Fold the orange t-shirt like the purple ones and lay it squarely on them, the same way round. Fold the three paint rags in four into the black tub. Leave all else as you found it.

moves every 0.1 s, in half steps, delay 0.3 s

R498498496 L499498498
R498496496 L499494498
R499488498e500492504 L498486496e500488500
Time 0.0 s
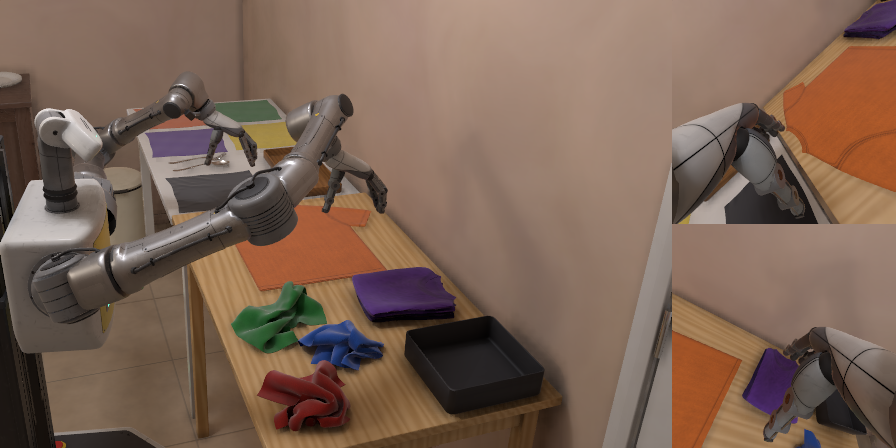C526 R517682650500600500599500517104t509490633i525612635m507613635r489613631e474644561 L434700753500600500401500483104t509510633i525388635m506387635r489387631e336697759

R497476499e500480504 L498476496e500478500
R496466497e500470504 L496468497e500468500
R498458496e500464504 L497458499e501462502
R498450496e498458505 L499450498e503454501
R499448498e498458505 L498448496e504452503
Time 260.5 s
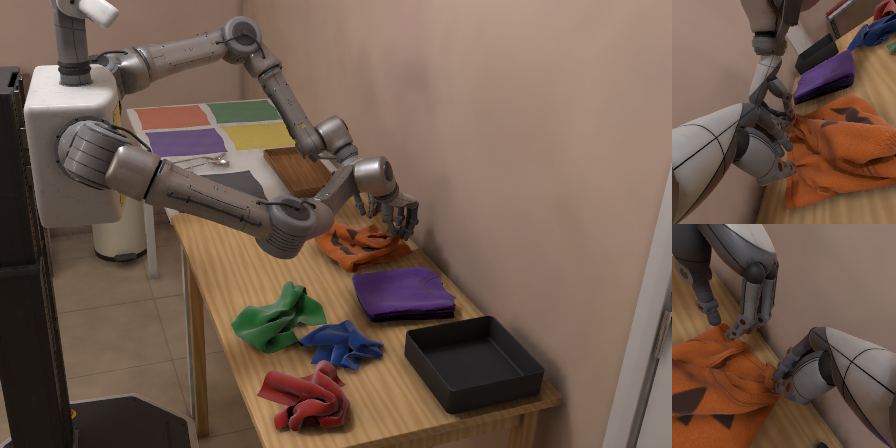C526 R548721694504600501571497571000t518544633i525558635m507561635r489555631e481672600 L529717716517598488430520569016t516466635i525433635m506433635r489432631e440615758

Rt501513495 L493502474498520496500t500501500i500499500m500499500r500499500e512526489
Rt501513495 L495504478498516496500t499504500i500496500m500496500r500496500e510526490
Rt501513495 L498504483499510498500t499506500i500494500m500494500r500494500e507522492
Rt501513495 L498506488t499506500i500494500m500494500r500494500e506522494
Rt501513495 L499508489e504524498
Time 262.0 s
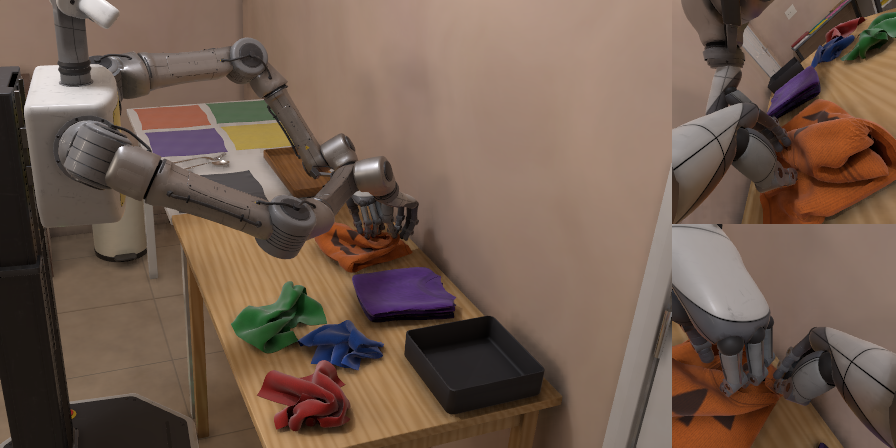C526 R548721694504600501571497571000t518544633i525558635m507561635r489555631e481672600 L528727705518597482452524584035t514475634i525424635m507424635r489423631e444628754

Rt501513495
Rt501513495
Rt501513495
Rt501513495 L498500496503500501500
Rt501513495 L499502494509500504500
Rt501513495 L499502494512502505500e518492470
Rt501513495 L499500494510500506500t500498500i500501500m500501500r500501500e513494474
Rt501513495 L499502498511500508500t500495500i500502500r500505500
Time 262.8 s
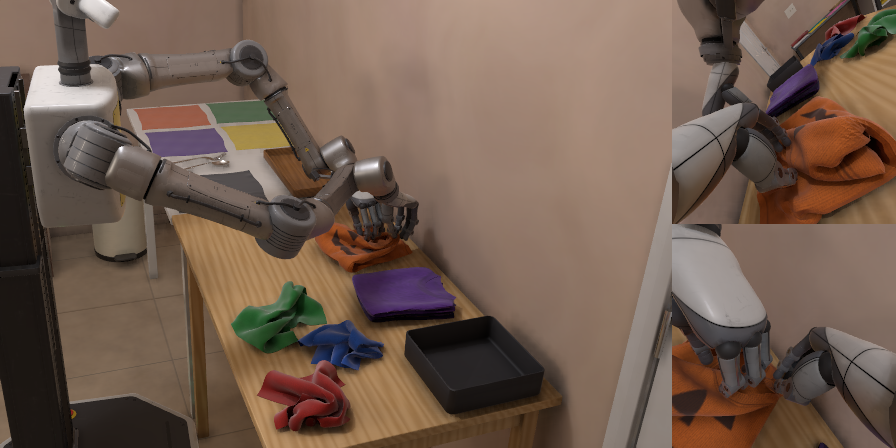C526 R548721694504600501571497571000t518544633i525558635m507561635r489555631e481672600 L528728705517597483451523584035t514475634i525424635m507423635r489423631e444629753

Rt501513495 L497502499513500507500t501490498i499505499m500503499r500506500e517500473
Rt501513495 L497500499512500505500t501485496i499508498m500505499r500505500
Rt501513495 L495502503510500506500t501484496i499509498m500505499r500503500
Rt501513495 L495500503507500505500t500489497m500504499r500502500e508500482
Rt501513495 Lt499494498i500504499m500503499r500503500
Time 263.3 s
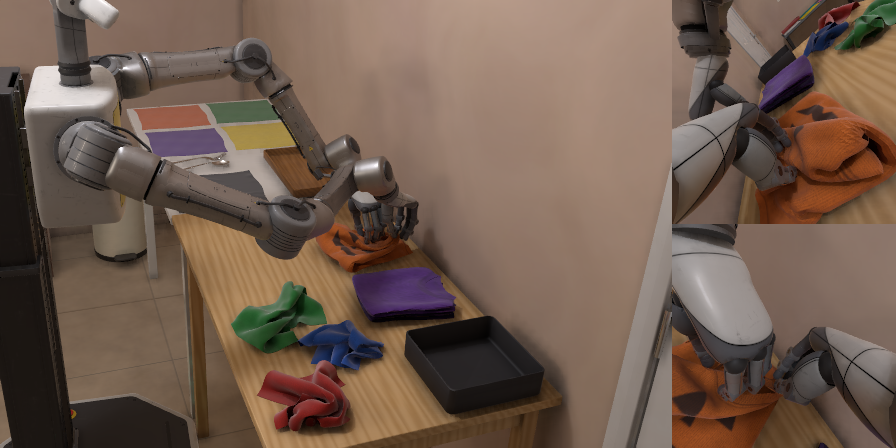C526 R548721694504600501571497571000t518544633i525558635m507561635r489555631e481672600 L529729705511599494451511586028t515470634i525426635m507425635r489427631e447626747

Rt501513495 L496498505t499496499i500504500m500503500r500503500
Rt501513495 L494498506t499497500m500503500r500503500e498514505
Rt501513495 Lt499497500i500503500m500503500e496518509
Rt501513495 L495500503t499496499i500504499m500503500r500503500
Rt501513495 L495498503t499496499m500503500r500503500
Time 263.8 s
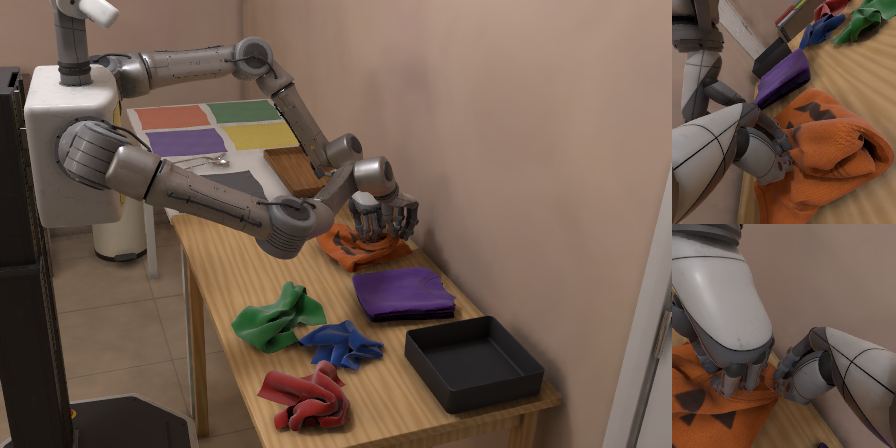C526 R548721694504600501571497571000t518544633i525558635m507561635r489555631e481672600 L528730706508600499451505587004t518454630i524436633m507432634r489432631e448624745

Rt501513495 L495498503t499496499i499505499r500503500
Rt501513495 L495498503t499495499m500502500r500502500
Rt501513495 L496498505t499495498i499506498m500502499r500502500
Rt501513495 Lt500494498i500507498m500503499r500502500
Rt501513495 L496498500t500494498
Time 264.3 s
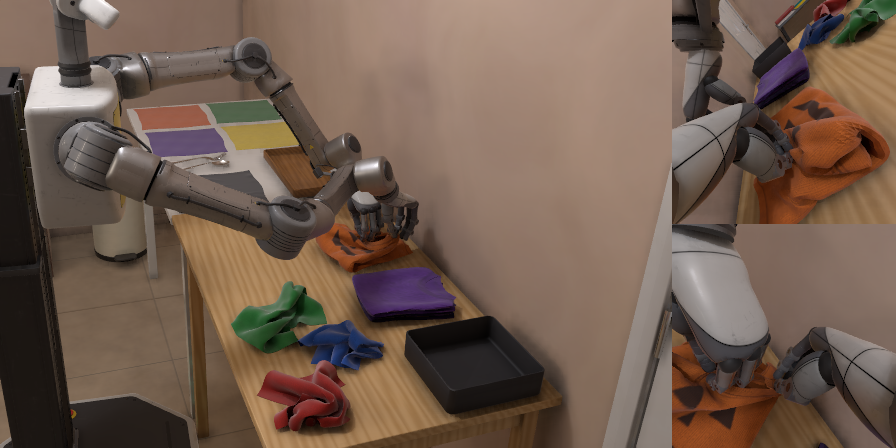C526 R548721694504600501571497571000t518544633i525558635m507561635r489555631e481672600 L527730707508600499450505587000t518452631i524437634m506436634r489437631e447626748

Rt501512495 Lt500494498
Rt501512495 L497498499t500493498i499507498m500502500r500501500
Rt501512495 Lt500493498
Rt501512496 Lt500493498i499508498m500502500r500501500
Rt501512496 Lt500493497m500503499r500502500
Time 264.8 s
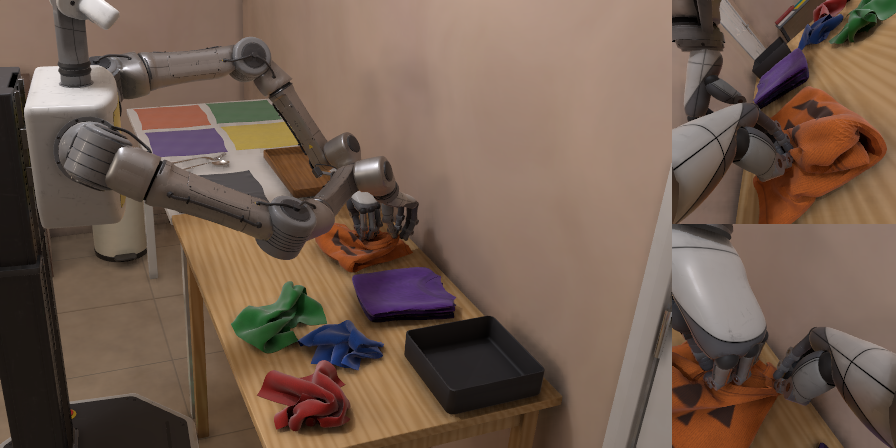C526 R548721694504600501571497571000t518545633i525558635m507561635r489555631e481672600 L527730708508600499450505587000t518452631i525437635m507438633r489439631e447625749

Rt501512495 Lt500492497i499509497
Rt501512495m499495498 Lt500492497i498509497r500502500
Rt500510496 Lt500492497
Rt500510496 Lt500492497
Rt500510496 Lt500491497m500502500
Rt500510496 Lt500491497i499510497
Rt500510496m500497499 Lt500491497
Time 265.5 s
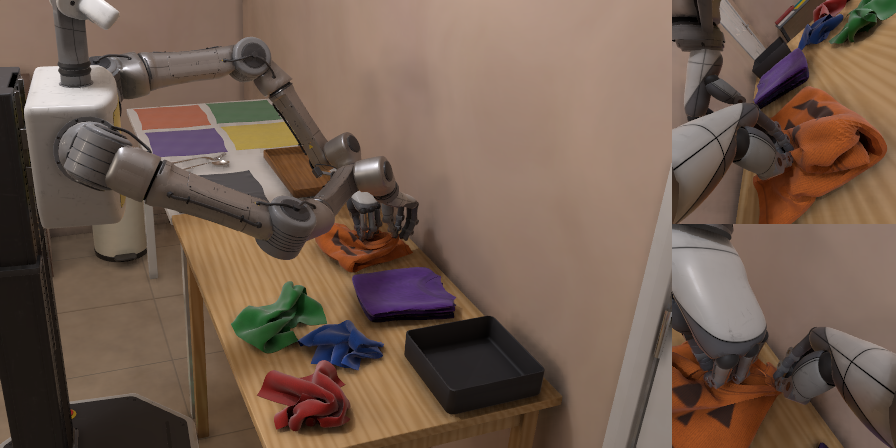C526 R548721694504600501571497571000t518547632i525557634m506559634r489555631e481672600 L527730708508600499451505587000t518452632i525437635m507440633r489442631e447626749

Rt500510496 Lt500491496m500502499r500501500
Rt500510496 L497494499t500490496i498511496
Rt500510496 L497490499t500490496r500501500
Rt500510496 L496486502502498499500t500490496
Rt500510496 L495484503500496500500t500490496
Rt500510496 L495480503t500490496
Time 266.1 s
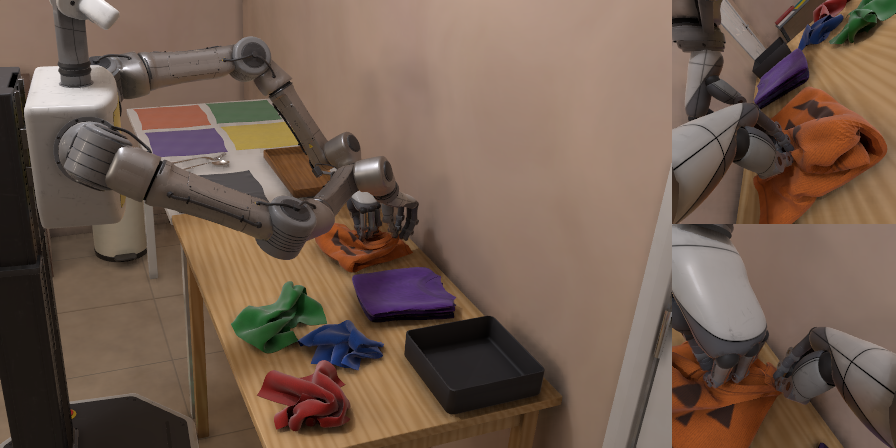C526 R548721694504600501571497571000t518547632i525557634m506559634r489555631e481672600 L527729708508600499451505587000t518451632i525437636m507442633r489443631e447625749

Rt500510496 L496480505500496500500t500490496
Rt500510496 L496478505t500490496
Rt500510496 L495476503500496500500t500490496
Rt500510496 L496476502t500490496
Rt500510496 L496480505500496500500t500490496
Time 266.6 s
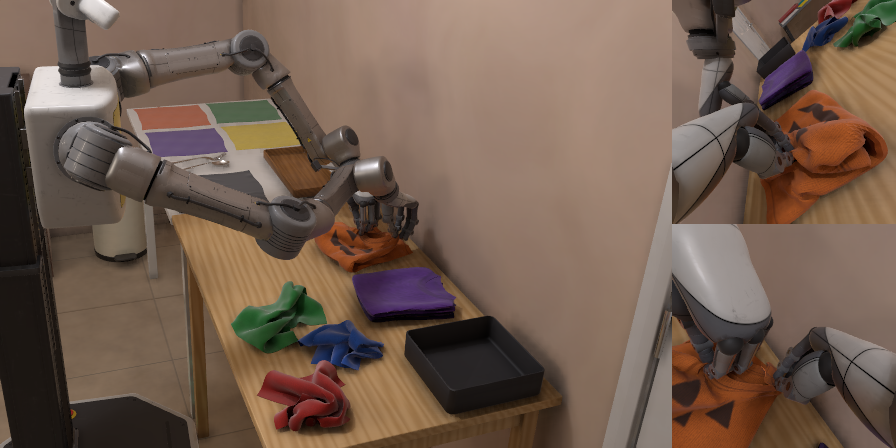C526 R548721694504600501571497571000t518547632i525557634m506559634r489555631e481672600 L526725709508600499448505585000t518451632i525437636m507443633r489444631e445621750

Rt500510496 L496482505t500490496
Rt500510496 L496482502500498500500t500490496
Rt500510496 L496486500500498500500t500490496
Rt500510496 L496490500t500490496
Rt500510496 L498494501t500490496
